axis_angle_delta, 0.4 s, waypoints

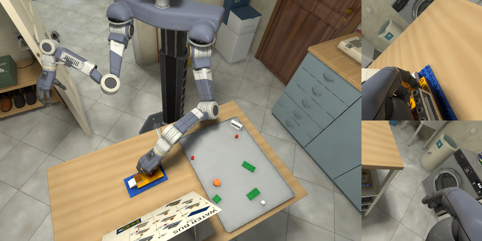R 471 -400 1041, 0 0 -100, 100 0 0, 96, tips 15 -12 123, 21 106 124, 4 106 125, -13 107 122, -28 104 102. L 602 165 919, 8 5 -100, -75 66 -3, 44, tips 16 -6 122, 16 -86 123, 7 -45 63, -10 -43 56, -22 -42 51. Base. Camera 912 404 1845, -55 -18 -82, -36 93 4

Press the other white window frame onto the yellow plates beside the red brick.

right position: 0.0 0.0 0.0; rotation: -0.91 0.40 0.08 0.1
left position: 0.1 0.0 0.0; gripper: 4.7; thumb: 0.0 0.2 0.3; index: -0.1 -0.3 0.2; middle: 0.0 0.2 1.0; ring: 0.0 0.2 0.8; little: 0.0 0.2 0.5
base: 0.0 0.0 0.0
